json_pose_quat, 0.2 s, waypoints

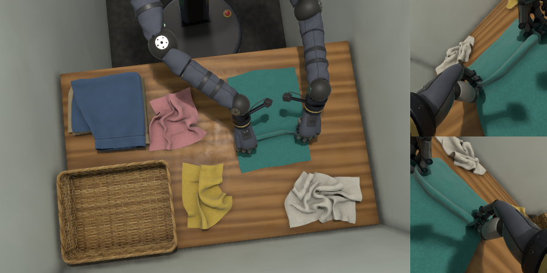R 727 67 16, 7 1 -100, 99 14 7, 0, tips 16 46 120, 28 58 125, 4 62 125, -13 55 122, -28 57 109. L 725 270 16, 7 -1 -100, -98 21 -7, 0, tips 16 -50 119, 22 -61 125, 3 -57 123, -13 -55 122, -28 -57 109. Base. Camera 784 -112 1169, -9 2 -100, 19 98 0
{"right": {"position": [0.727, 0.067, 0.016], "rotation": [0.024, 0.654, 0.755, 0.026], "gripper": 0.000, "thumb": [0.016, 0.046, 0.120], "index": [0.028, 0.058, 0.125], "middle": [0.004, 0.062, 0.125], "ring": [-0.013, 0.055, 0.122], "little": [-0.028, 0.057, 0.109]}, "left": {"position": [0.725, 0.270, 0.016], "rotation": [0.024, -0.630, 0.776, -0.028], "gripper": 0.000, "thumb": [0.016, -0.050, 0.119], "index": [0.022, -0.061, 0.125], "middle": [0.003, -0.057, 0.123], "ring": [-0.013, -0.055, 0.122], "little": [-0.028, -0.057, 0.109]}, "base": [0.000, 0.000, 0.000]}

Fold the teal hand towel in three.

{"right": {"position": [0.727, 0.067, 0.015], "rotation": [0.024, 0.655, 0.755, 0.025], "thumb": [0.021, 0.075, 0.102], "index": [0.020, 0.037, 0.116], "middle": [0.005, 0.047, 0.119], "ring": [-0.013, 0.054, 0.122], "little": [-0.028, 0.056, 0.109]}, "left": {"position": [0.726, 0.270, 0.015], "rotation": [0.023, -0.630, 0.776, -0.027], "thumb": [0.021, -0.076, 0.102], "index": [0.019, -0.036, 0.115], "middle": [0.004, -0.047, 0.119], "ring": [-0.013, -0.054, 0.122], "little": [-0.027, -0.057, 0.109]}}
